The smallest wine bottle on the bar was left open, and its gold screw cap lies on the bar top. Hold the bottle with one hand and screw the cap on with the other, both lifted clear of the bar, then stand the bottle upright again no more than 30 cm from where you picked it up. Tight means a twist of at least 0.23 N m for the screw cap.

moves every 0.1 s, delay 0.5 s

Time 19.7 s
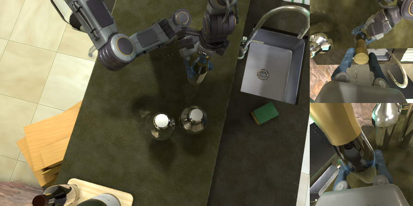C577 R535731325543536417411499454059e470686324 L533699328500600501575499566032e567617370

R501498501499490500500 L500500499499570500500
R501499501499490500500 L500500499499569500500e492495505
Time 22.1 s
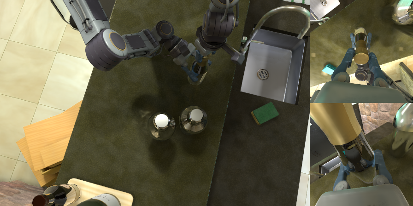C577 R536731326572534440436500423059e466670319 L533699328499600499417499445032e552608378

hold
hold
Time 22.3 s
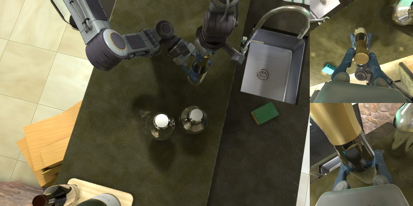C577 R536731326572534440436500423058e466670319 L533699328499600499417499444032e552608378

hold
hold
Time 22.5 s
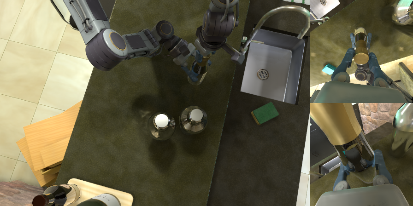C577 R536731326572534440436500423058e466670319 L533699328499600499417499445032e552608378

hold
R500499500500501500500 L500498500500500500526
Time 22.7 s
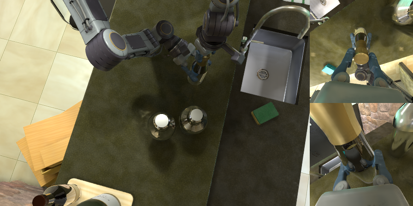C577 R536731326573534441437500422058e466670319 L533699328499600499417499445039e552608378

L500491500
R499499500 L500482499
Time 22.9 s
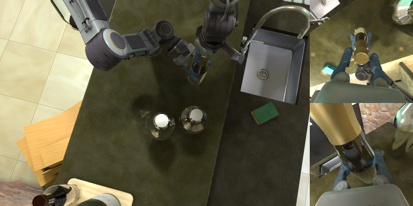C577 R536731326573534441437500422058e466670319 L533699328499600499416499445046e552608378

R494499498500502500500 L500471499
R487500496500503500500 L500465500
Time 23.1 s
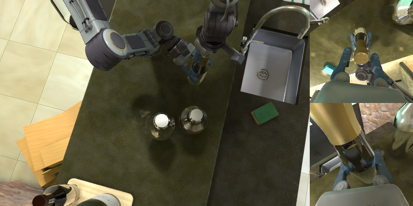C577 R536731326573534441437500422058e466670319 L533699328499600499416499445046e552608378

R477501493500505500500 L500467500
R469502490500507500500 L500475500
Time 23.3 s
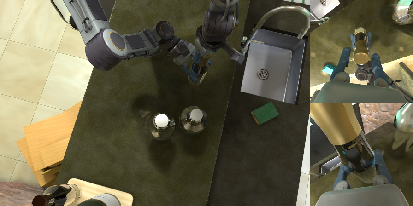C577 R536731326573534440437500423058e466670319 L533698328499600499416499445057e552608378

R464502486500509500500 L500486500
R461502484500510500500
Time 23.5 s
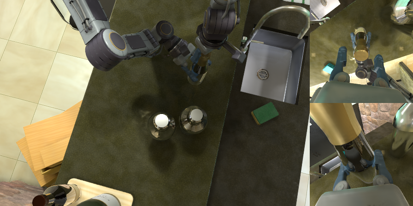C577 R535731325572534440436500423058e466670319 L533692328499600499416499445072e552607381

R460502482500510500500
R460502480499510500500e505485504
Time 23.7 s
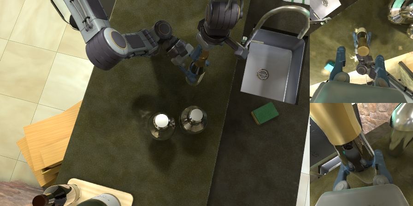C577 R532731325571534438434500425058e468667320 L533687328499600499416499445072e552606384

R460502479499510501500e498488500
R461503479500510501500e492491496
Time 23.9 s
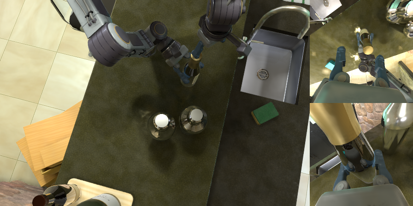C577 R525732322567535434430500429059e470663321 L533684328499600499416499445072e552605386

R461503478500510500500e491494494
R462503477500511500500e489496494
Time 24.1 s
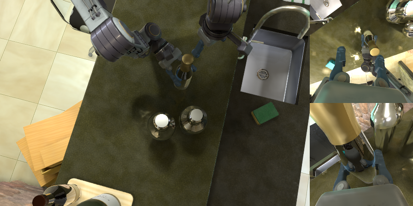C577 R519732320564535432427500432059e473660323 L533684328499600499416499445072e552605386

R462504476500511500500
R462504475500510501500
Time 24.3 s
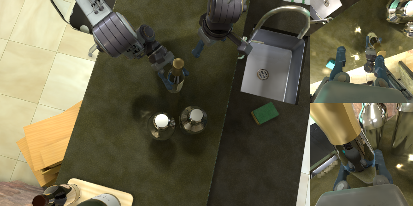C577 R513733316560534428423500436059e473657324 L533684328499600499416499445072e552606386

R463504474500510501500
R464504473500510500500
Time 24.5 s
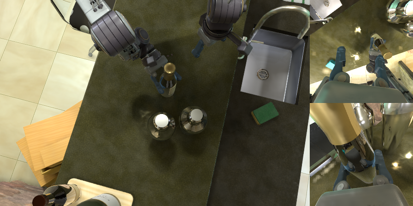C577 R506733312556535425420500440059e472656323 L533684328499600499416499445072e552605386

R465505472500510500500
R467506473500510500500
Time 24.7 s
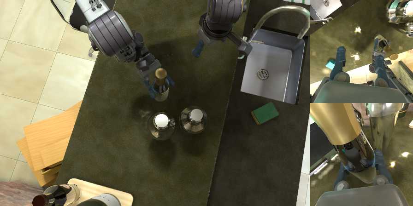C577 R498734307550535420415500447059e470656323 L533684328499600499416499445072e552605386

R468507473500509501500
R471509475500508500500
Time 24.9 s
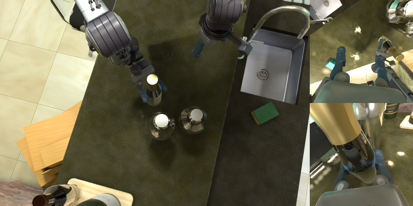C577 R492735302545535418412500452058e469655322 L533684328499600499416499445072e552605386

R477509479500507500500
R483509485500505500500
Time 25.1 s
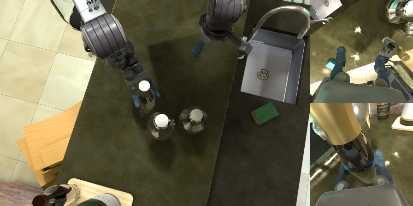C577 R488736299542535416410500455058e467655321 L533684328499600499416499445072e552605386

R489507490
R494505495500502500500
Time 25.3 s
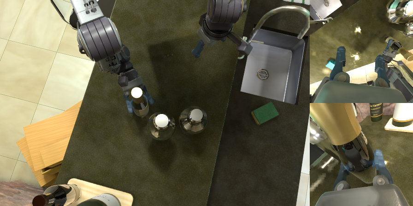C577 R482737294537535414408500461058e463656319 L533684328499600499416499445072e552605386

hold
hold
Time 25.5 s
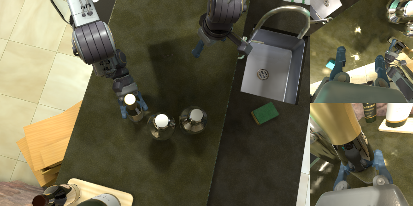C577 R477740289532534412406500466058e460658317 L533684328499600499416499445072e552605386

R500501500501500501500
hold
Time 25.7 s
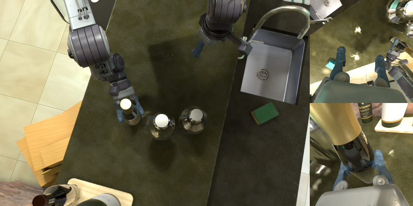C577 R476741288531534411406500467058e458659317 L533684328499600499416499445072e552605386

hold
hold
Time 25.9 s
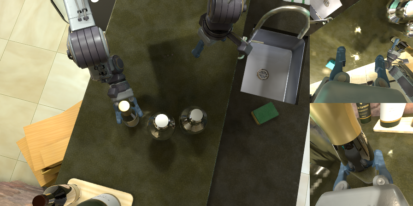C577 R475741287530534411405500468058e457660316 L533684328499600499416499445072e552605386

R500499500500500500500
hold
